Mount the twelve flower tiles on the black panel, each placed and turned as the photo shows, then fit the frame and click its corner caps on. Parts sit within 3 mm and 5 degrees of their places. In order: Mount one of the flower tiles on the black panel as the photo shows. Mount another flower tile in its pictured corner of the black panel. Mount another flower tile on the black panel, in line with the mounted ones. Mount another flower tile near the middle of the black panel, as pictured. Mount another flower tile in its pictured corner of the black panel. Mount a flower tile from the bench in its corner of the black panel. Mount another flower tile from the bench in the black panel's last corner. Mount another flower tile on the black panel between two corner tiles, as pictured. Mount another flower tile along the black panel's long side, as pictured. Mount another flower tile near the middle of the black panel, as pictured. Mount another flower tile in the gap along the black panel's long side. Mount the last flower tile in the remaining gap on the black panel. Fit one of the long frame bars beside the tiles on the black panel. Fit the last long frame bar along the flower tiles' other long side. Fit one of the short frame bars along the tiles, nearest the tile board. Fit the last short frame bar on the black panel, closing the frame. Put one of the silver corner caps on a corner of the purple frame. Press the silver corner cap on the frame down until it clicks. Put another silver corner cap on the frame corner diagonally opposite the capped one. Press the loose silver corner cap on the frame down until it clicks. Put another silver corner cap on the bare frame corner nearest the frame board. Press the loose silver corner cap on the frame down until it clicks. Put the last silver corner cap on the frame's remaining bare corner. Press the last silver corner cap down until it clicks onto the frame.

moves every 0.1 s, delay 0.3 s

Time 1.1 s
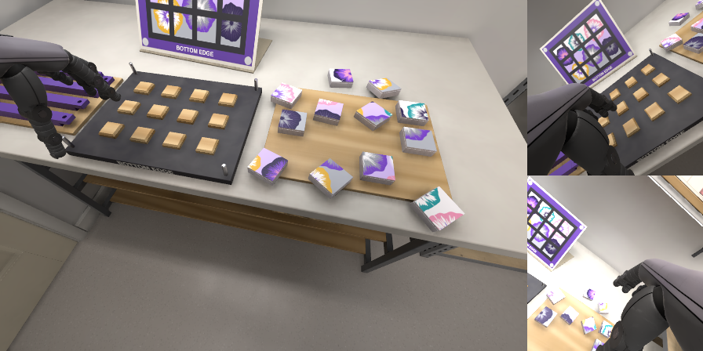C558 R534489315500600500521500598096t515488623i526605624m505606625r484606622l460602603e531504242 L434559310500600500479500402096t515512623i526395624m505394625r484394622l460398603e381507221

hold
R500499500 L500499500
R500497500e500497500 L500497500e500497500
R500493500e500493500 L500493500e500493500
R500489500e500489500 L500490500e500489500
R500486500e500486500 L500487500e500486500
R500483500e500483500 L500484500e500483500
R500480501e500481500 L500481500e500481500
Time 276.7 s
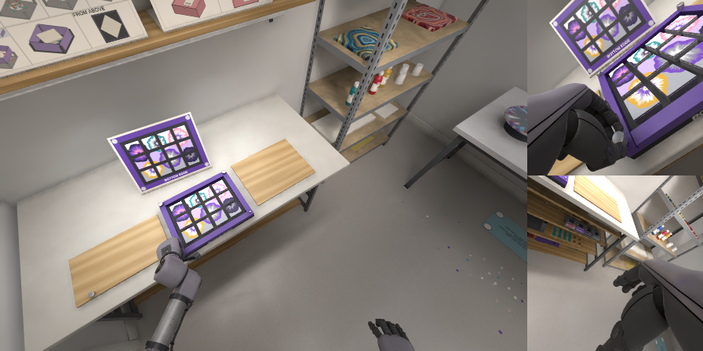C558 R576692229516599497503503600096t515488623i526605624m505606625r484606622l460602603e551627129 L414722302496600503554504416011t515465624i522437625m505440624r488457556l472460551e425653201

hold
L500501500
hold
hold
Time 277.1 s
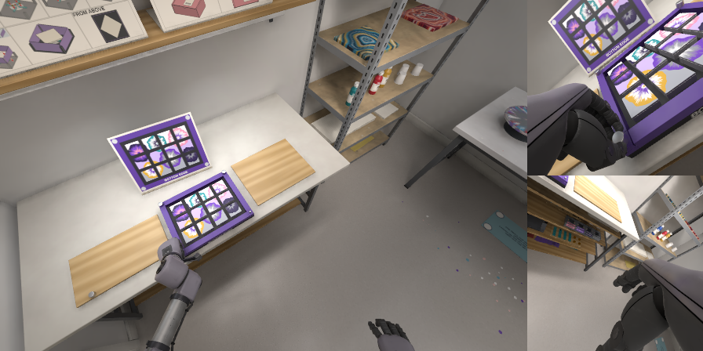C558 R576692229516599497503503600096t515488623i526605624m505606625r484606622l460602603e551627129 L414723302496600503554504416011t515465624i522437625m505440624r488457556l472460551e425653202

Lt501490497i499506499
L500499500t500495499i500503500m500502500
L500498500t500501500i500500499m500499500
L500498500499500500500i500500499
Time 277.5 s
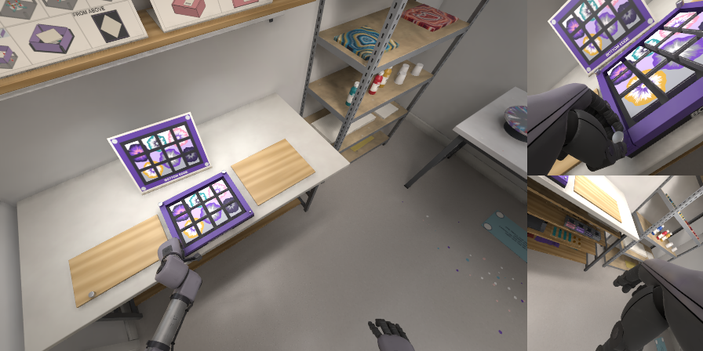C558 R576692229516599497503503600096t515488623i526605624m505606625r484606622l460602603e552627129 L415723302496600503554504416011t515465624i522437625m505440624r488457556l472460551e425653202

L499497501499500499500t500501500i500499500
L499495502499500498500i500499500m500499500
L499493503498500497500t500501500i500498500m500498500
L500494502i500501500m500500501r500503510l501502509
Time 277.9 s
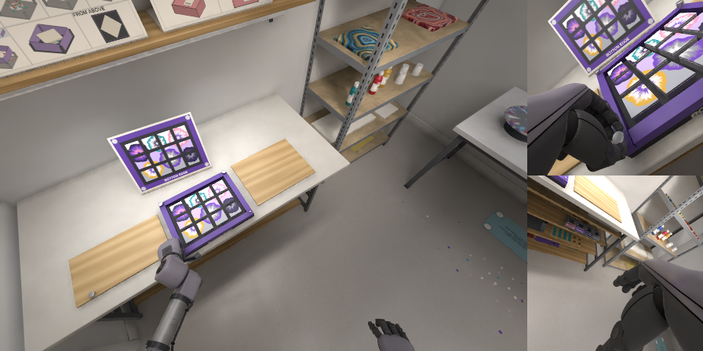C558 R576692229516599497503503600096t515488623i526605624m505606625r484606622l460602603e552627129 L415723302497600502554503416015t515467624i522436625m505439624r488457556l472460551e425653202

L500495502499500499500i500504501m500503501
Lt500501501i500504501
Li500505500m500505500
Li499507500m500505500
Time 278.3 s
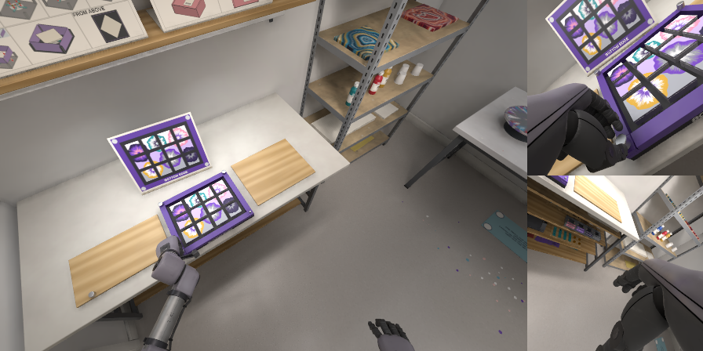C558 R576692229516599497503503600096t515488623i526605624m505606625r484606622l460602603e552627129 L414720303500600500554500416017t515468624i522435625m505437625r489459561l473462555e423653203

Li499507500m500505500
Li499506500m500505500
Li499506499m500505499
Lt502484496i499508497m500506497r500500499l500500499
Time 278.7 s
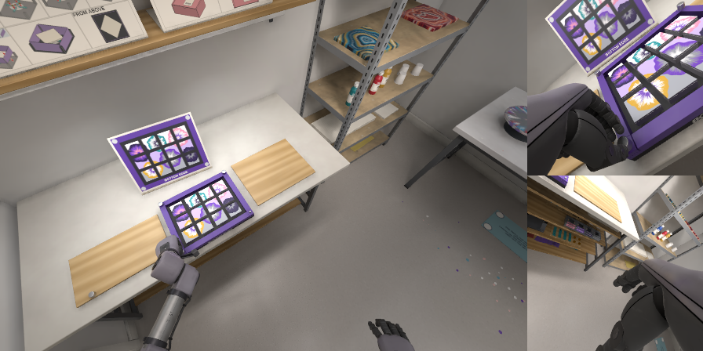C558 R576692229516599497503503600096t515488623i526605624m505606625r484606622l460602603e552627129 L414720303500600500554500416011t515469625i521442626m505443626r489460566l473462560e423653203

L500502500t500496500i500503500m500502500r500500501
L500504500t500494500m500501501
L500505500t500498501r500500501
L500506499t500495500l500500501
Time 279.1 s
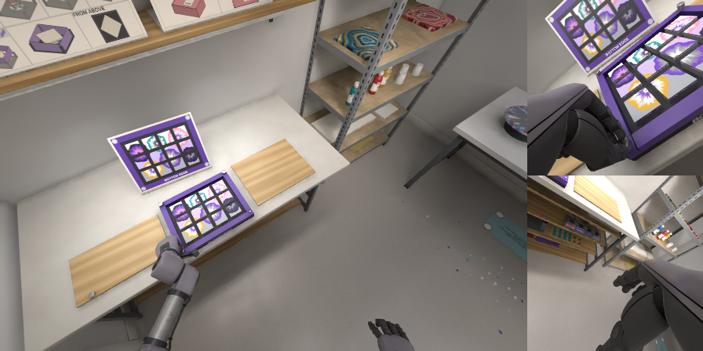C558 R576692229516599497503503600096t515488623i526605624m505606625r484606622l460602603e552627129 L414720303500600500554500416000t515463624i521450624m505450624r489460565l473462559e423653203

L500508499t501494498i500502499m500501499r500500499
L500510498t502482493i499507497m500506497r500500497l500500499
L500512497t504472487i499512494m500510494l500500497
L501514497t505464482i499518491m500514492r500500497
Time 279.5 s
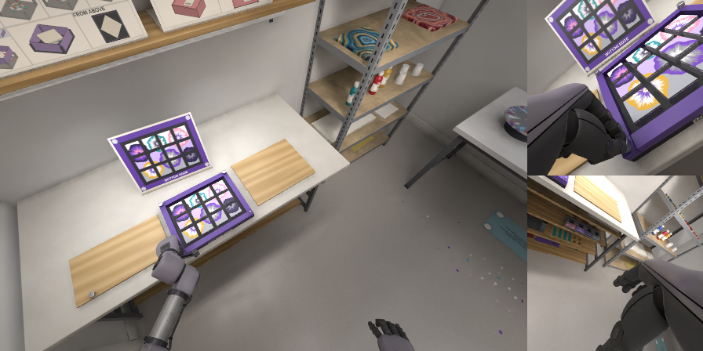C558 R576692229516599497503503600096t515488623i526605624m505606625r484606622l460602603e552627129 L414721303500600500554500416000t515462625i521451625m505451624r489460567l473462559e423653203

L501516497r500500497l500500498
L500518496i499516492r500500497l500500498
L501500500500500500500r500500497l500500498
hold
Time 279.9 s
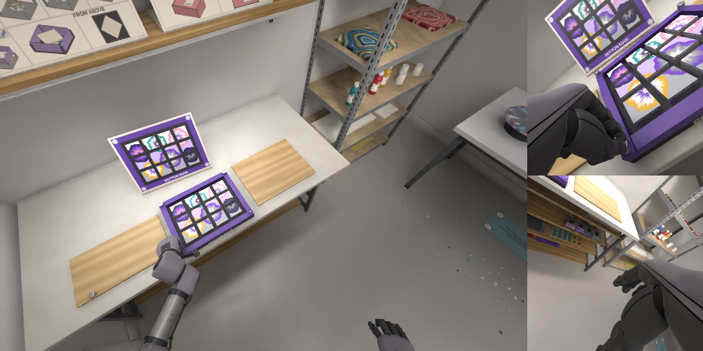C558 R576692229516599497503503600096t515488623i526605624m505606625r484606622l460602603e551627129 L414722303500600500554501416000t513462625i520454624m505457622r489460563l473462557e424653203

Lr500499497l500500498
Lt505469485i499511494m500507495l500499498
Lr500499498l500499498
L499502500t506468484m500508494r500499498l500499498
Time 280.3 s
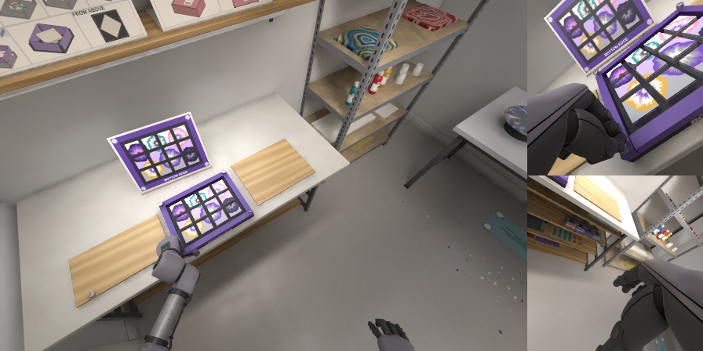C558 R576692229516599497503503600096t515488623i526605624m505606625r484606622l460602603e552627129 L415721304500600500554500416000t514460624i520454624m505456622r489460560l473462555e424653204

Li499513493m500509494
L499499500t505473487i499509495m500505496r500499500
L499494500t502493496i501495500m500491501r500501504l500501503
L499490500t501512500i502479503m500481503r500503507l501502506
L500488500t500520501i502482502m500477504r500503507
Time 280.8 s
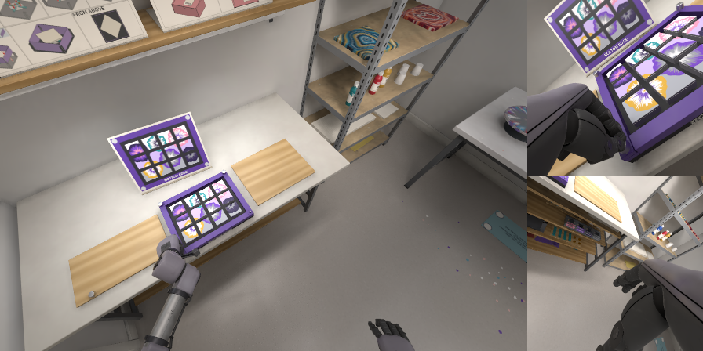C558 R576692228516599497503503600096t515488623i526605624m505606625r484606622l460602603e552627129 L415721303500600500554500416000t514460624i520453624m505456622r488458556l473461552e424653203

L494491497500499500500i501484501m500482503r500500506l500500505
L484495492500497500500i501492499
L470499485501494500500t500503500i500496499
L456501477501492500500
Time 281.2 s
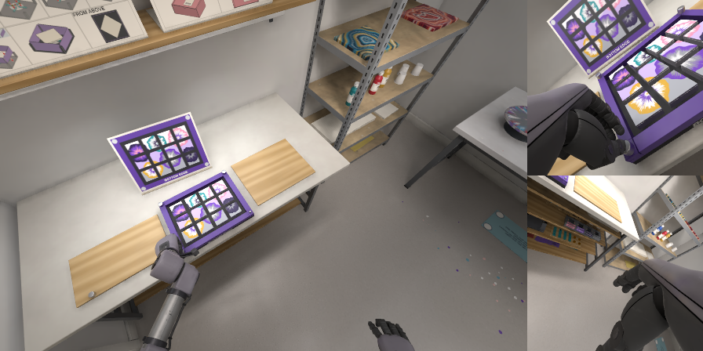C558 R576692229516599497503503600096t515488623i526605624m505606625r484606622l460602603e552627129 L414717303500600500554500416021t515471624i522434627m505435626r489461564l473463557e422652202

L446500472501490500500
L440500470501489500500t501499500i500501500m500500499
L439500470501488500500
L438500469501488500500
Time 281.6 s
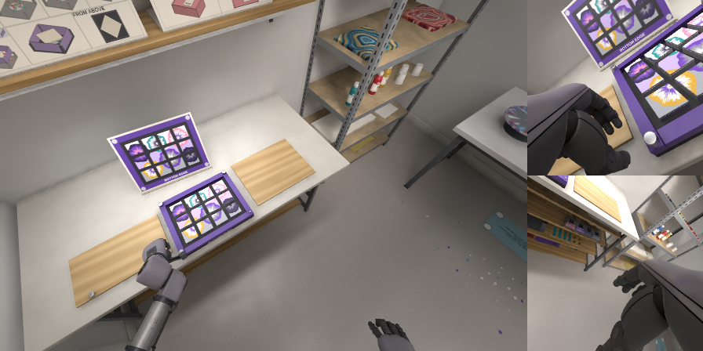C558 R576692229516599497503503600096t515488623i526605624m505606625r484606622l460602603e552627129 L400717296500600501562501421032t514477624i523429625m505430626r489460566l473462560e407647195

L438500468501488501500
L438500468501488501500
L438500468502488501500
L438500469501488500500
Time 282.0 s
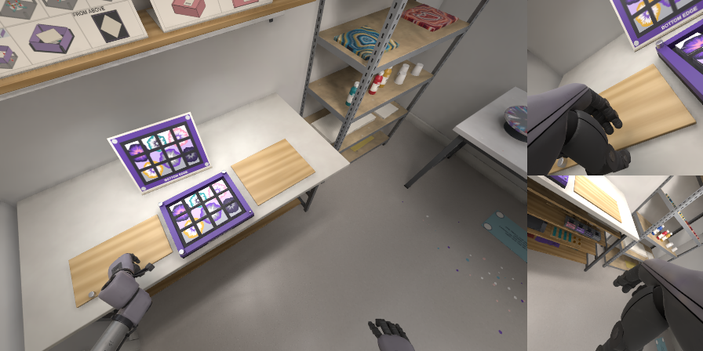C558 R576692229515599497503503600096t515488623i526605624m505606625r484606622l460602603e552627129 L374716283500600503574502433031t515476624i523430625m505430625r489460566l473462560e385634189

L443501471501489500500
L451501476501491501500
L467504482501493501500
L482509490
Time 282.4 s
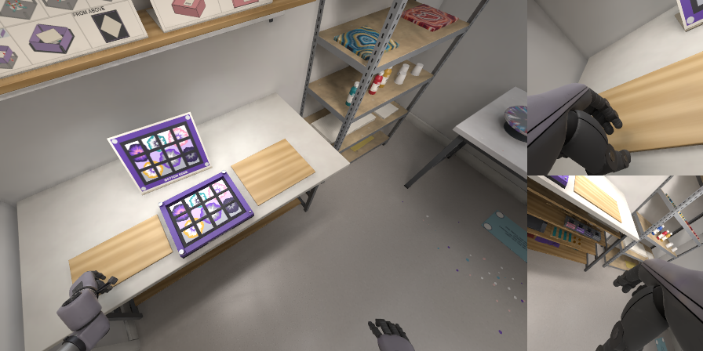C558 R576692228516599497503503600096t515488623i526605624m505606625r484606622l460602603e552627129 L348716270499600505585503447031t515476624i523430625m505430625r489460566l473462560e370619189

L492512496500498500500
L498511499
L500507500
hold
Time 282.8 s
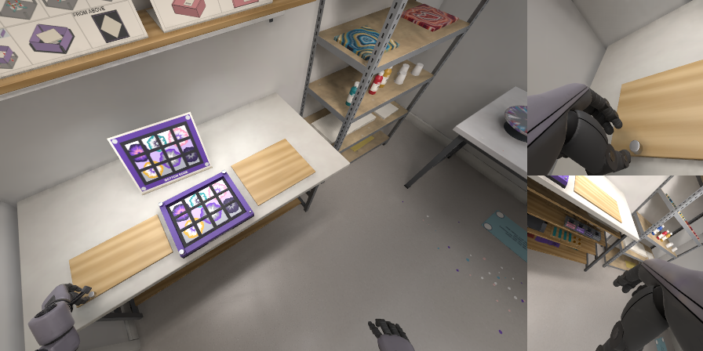C558 R576692229516599497503503600096t515488623i526605624m505606625r484606622l460602603e552627129 L335719264498600506589504454031t515476624i523430625m505430625r489460566l473462560e369618190

hold
L500502500
L500511503
L500519506
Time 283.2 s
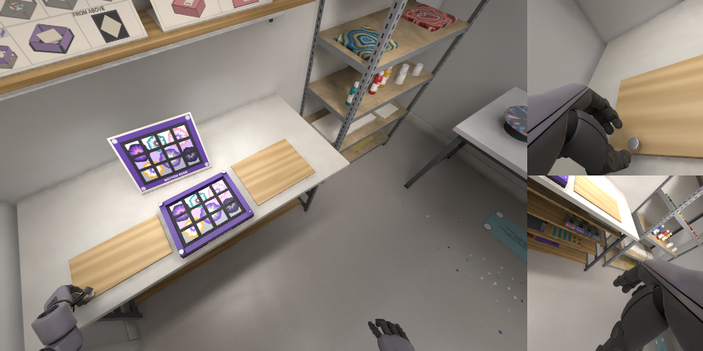C558 R576692229516599497503503600096t515488623i526605624m505606625r484606622l460602603e551627129 L335721264498600506589504455031t515476624i523430625m505430625r489460566l473462560e371620190

L502521505
L501517502t500499500i500502500m500501500
L500511500t500495500i499506500m500505500
L499507501t500492500i499509500m500508500
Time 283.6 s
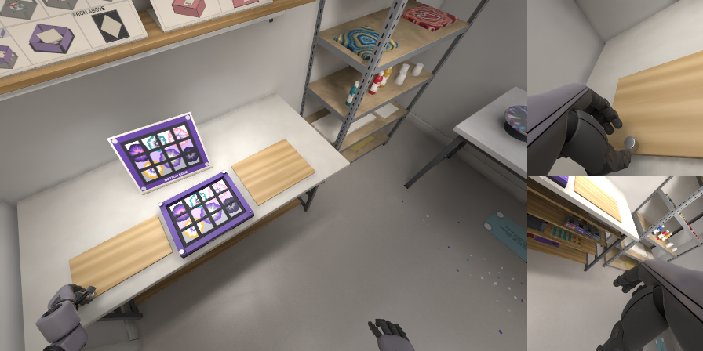C558 R576692229516599497503503600096t515488623i526605624m505606625r484606622l460602603e551627129 L335727265498600506589504455031t515476624i523430625m505430625r489460566l473462560e376627193

Lt500490500i499511500m500510500
L500501500t500491500i499506500m500505500
Lt500502500i500501499m500505500
Lt501497499i500505499m500501500
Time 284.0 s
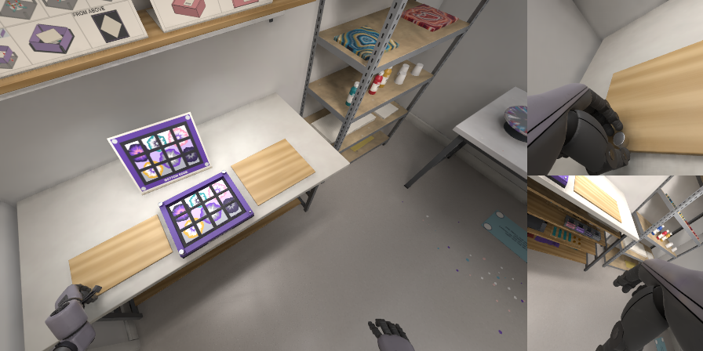C558 R576692229516599497503503600096t515488623i526605624m505606625r484606622l460602603e551627129 L335731265498600506589504455019t515471624i522437626m505436625r489460566l473462560e379630194

Lt501489496i499509497m500504498r500500498l500500498
Lt502480494i499511497m500507497r500500497
Lt502479493i499512496m500507496l500500497
Lt503483495i499511497m500506498r500500497
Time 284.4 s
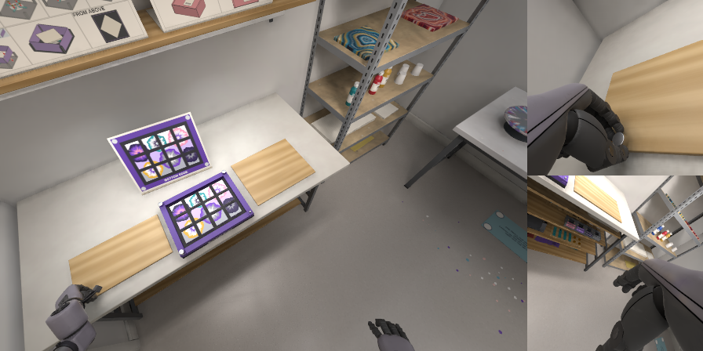C558 R576692229516599497503503600096t515488623i526605624m505606625r484606622l460602603e552627129 L335731265498600506589504455015t515470625i522439626m505441625r489460566l473462560e379630194

Lt503487496i499510497m500504498r500500497l500500498
L500498500l500500498
L500494500r500500497l500500498
L500489500t502486496l500500498
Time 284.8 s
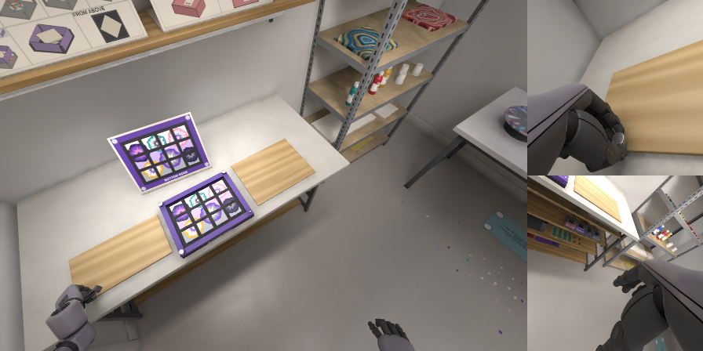C558 R576692229516599497503503600096t515488623i526605624m505606625r484606622l460602603e552627129 L335731265498600506589504455012t514468624i522440626m505442624r489460562l473462557e379630194

L501483500499501501500
L509476505500504501500r500499497l500499498
L519472511500508500500
L533476519500514500500t502485495l500499498
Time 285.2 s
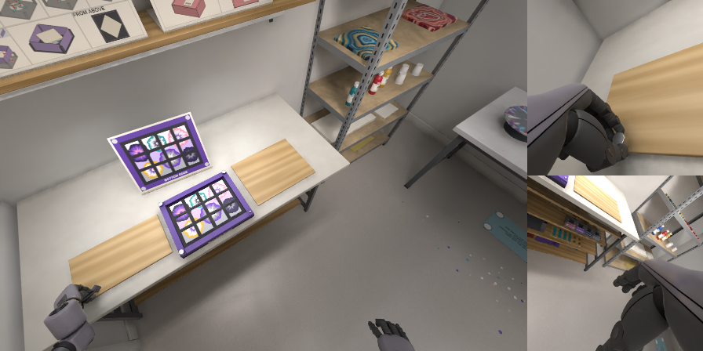C558 R576692229516599497503503600096t515488623i526605624m505606625r484606622l460602603e552627129 L335728265498600505589505455012t515468624i522440626m505442624r489460559l473462554e376627192

L545484525499519500500t502483494i499511496m500505498r500499499
L554493529499522499500t502485495m500504498l500499499
L554498530500523500500t503484495i499512496m500505498r500498499l500499499
L556500531500523500500t503486495i499511496m500504498
